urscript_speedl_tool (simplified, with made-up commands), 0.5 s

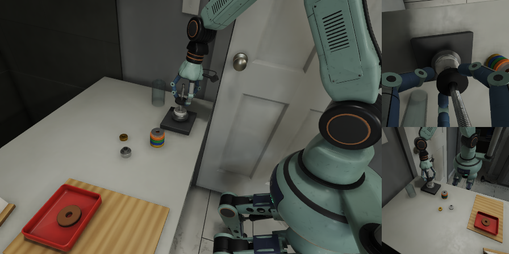R 28 409 688, -11 99 -10, -75 -15 -64, 45, tips 0 -27 144, 29 13 146, -29 13 145. Base. Camera 521, 8 62 78, 99 -13 0

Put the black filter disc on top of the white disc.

speedl(in_tool([-0.001, -0.006, 0.040, -0.41, 0.00, 0.01]), a=5)
rq_move(201)
set_thumb([0.000, 0.000, 0.000])
set_index([0.000, 0.000, 0.000])
set_middle([0.000, 0.000, 0.000])
set_base([0.000, 0.000, 0.000])
